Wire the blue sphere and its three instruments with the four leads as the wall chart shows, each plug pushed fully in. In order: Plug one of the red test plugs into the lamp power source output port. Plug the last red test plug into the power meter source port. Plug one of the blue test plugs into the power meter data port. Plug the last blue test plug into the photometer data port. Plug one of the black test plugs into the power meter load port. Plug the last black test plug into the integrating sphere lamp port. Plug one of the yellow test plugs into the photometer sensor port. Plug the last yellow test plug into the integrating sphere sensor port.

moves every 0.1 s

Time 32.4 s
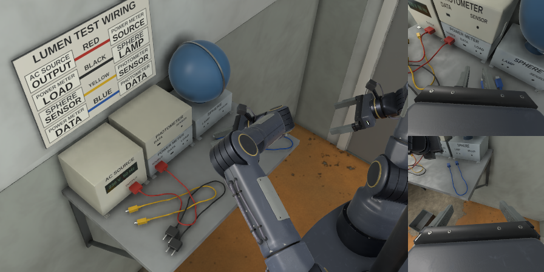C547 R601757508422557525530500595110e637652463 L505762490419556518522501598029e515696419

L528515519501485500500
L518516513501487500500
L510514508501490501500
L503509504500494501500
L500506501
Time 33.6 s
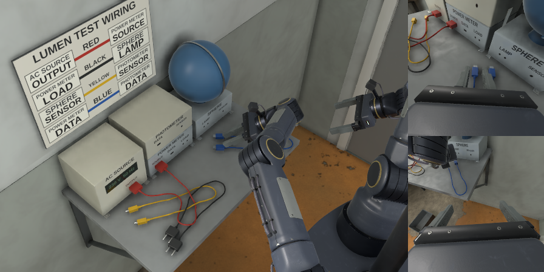C547 R601757509422558525531500595110e637652462 L513770497417556501501500600029e533711429

hold
hold
R500499498
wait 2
L498503498
L495508498
L492514498
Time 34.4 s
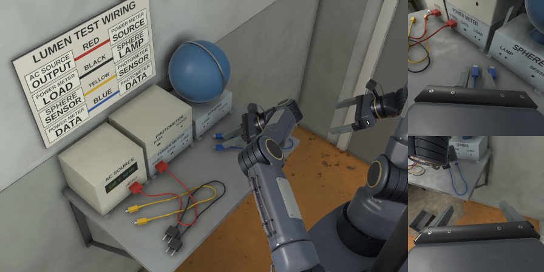C547 R601757508422558525531500595110e637651462 L512771497417556501501500600029e532712429

L491516498
L492514498
L495508499
hold
hold
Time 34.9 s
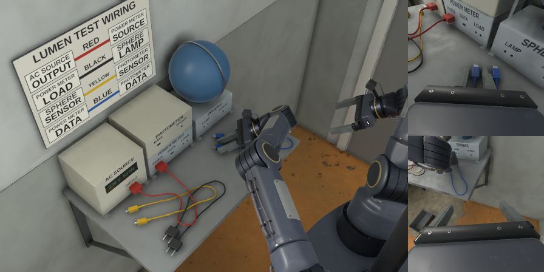C547 R601757508422558525531500595110e637651462 L509777497417556500501500600029e531715429

L500499498500500500471
hold
hold
hold
hold
hold
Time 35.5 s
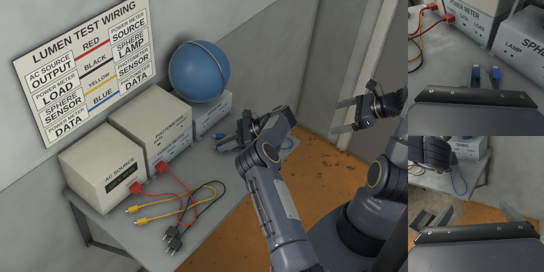C547 R601757508422558525531500595110e637651462 L509777497417556500501500600017e531715429

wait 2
L500494498500501500500
L498487497500503500500
L495476495500507500500
L491469491500511499500
L484467485500515499500
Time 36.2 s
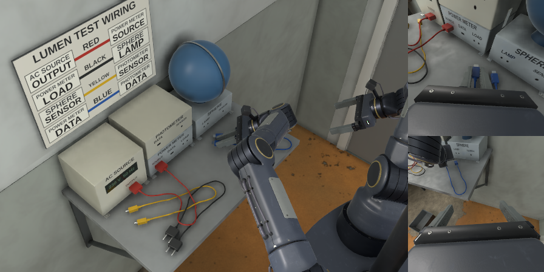C547 R601757508422558525531500595110e637651462 L507769495417556508510500599017e524706425

L478471479500517500500
L474480474500518500500
R500499499 L471488472500519500500
L468499472500519500500
L469507475500518500500e460488459
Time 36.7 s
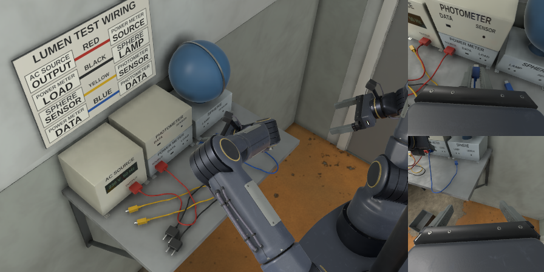C547 R601756508422558525531500595110e637651462 L494760483424556534541500591017e502688407

L469514479500518500500
L474518486500517499500
L478519493500515500500
L483517499500511500500
L486512504500506500500
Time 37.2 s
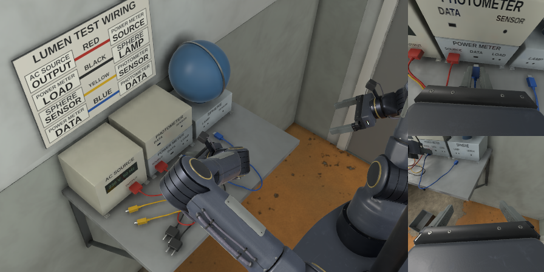C547 R601756508422558525531500595110e637651462 L481769478436556553564500576017e488689392

L488507506
L492502506500501500500
L494500504
L496499502
L497499501
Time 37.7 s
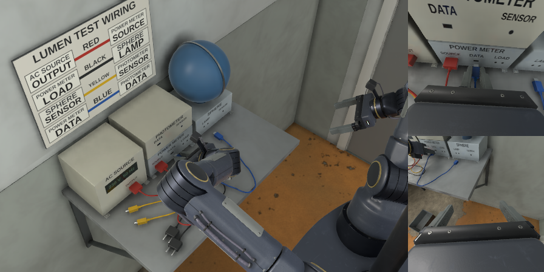C547 R601757508422558525531500595110e637651462 L477771481438556555566500575017e487691392

hold
hold
hold
L499498500
L497497501
L495498503
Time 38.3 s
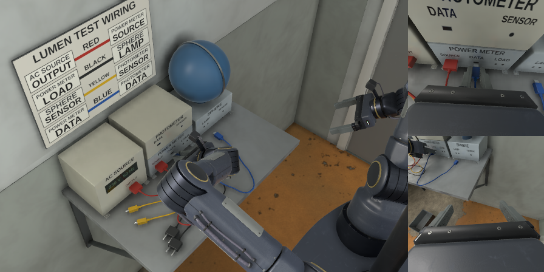C547 R601757508422558525531500595110e637651462 L476771482438556555566500575017e487691392

L494498504
L493499505501500500500
L492499505501500501500
L491499506502500502500
L491499507
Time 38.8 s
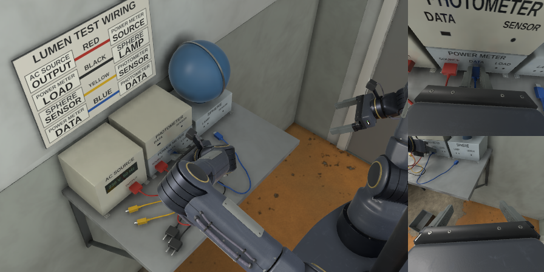C547 R601756508422558525531500595110e637651462 L474771483438556555566500575017e487692393

L492499506501500500500
L495498504499500499500
L498499501
L501499498501500501500
L502499497
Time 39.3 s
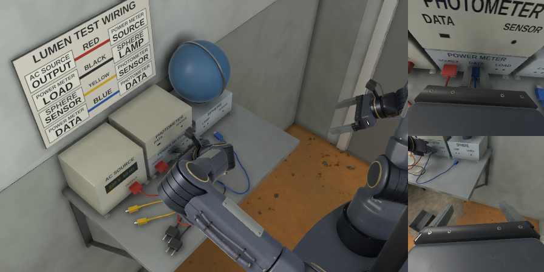C547 R601757508422558525531500595110e637651462 L473771484438556554566501575017e487691393

hold
hold
L502499498500500500514
hold
hold
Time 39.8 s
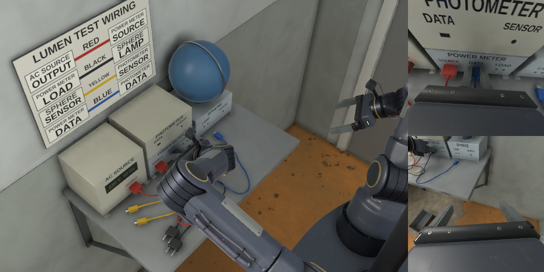C547 R601757508422558525531500595110e637651462 L473771484438556555566500575022e487691393

hold
L500498498
L502495498
L506490497
L515482499500501500500
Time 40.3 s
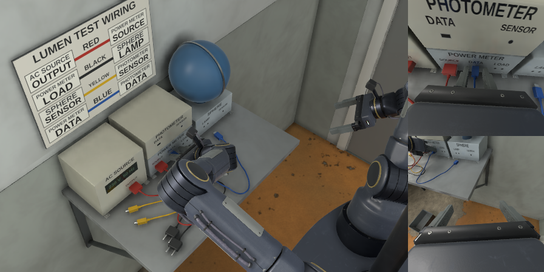C547 R601757508422558525531500595110e637651462 L474770483438556555566500575031e487690392

L524476501500502500500
L535476507500503500500
L540481514500504500500
L544489521500504500500
L543497525500504500497
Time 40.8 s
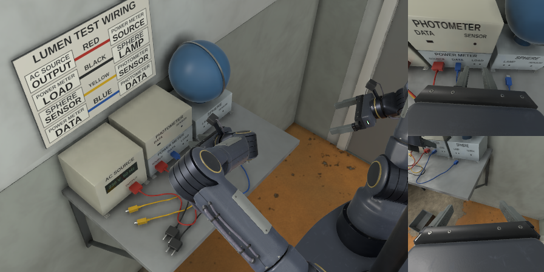C547 R601757508422558525531500595110e637651462 L490759487441556558570501571031e494684397

L543505528501504500497
L538511529501504500500
L530515527500504500500
L523517524500504500500
L514516518500503500500
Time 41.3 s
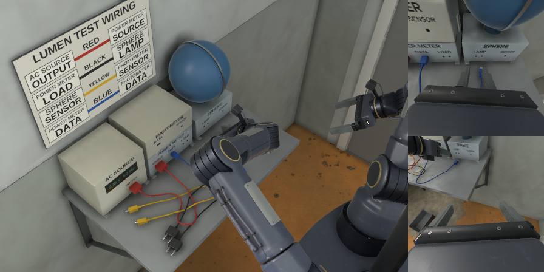C547 R601757508422558525531500595110e637651462 L510765503445556562575501566028e504692411

L507513512
L503509507501501500500
L501505503
hold
L499499499
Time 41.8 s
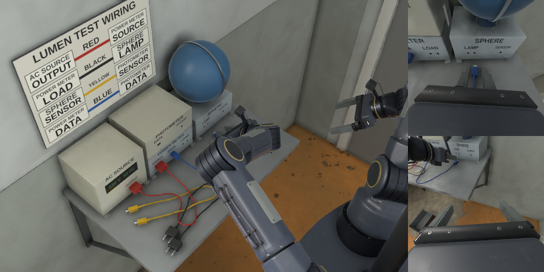C547 R601757508422558525531500595110e637651462 L512770507446556563576500565028e506697414

hold
hold
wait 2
L499502500
L498505501
L496509503
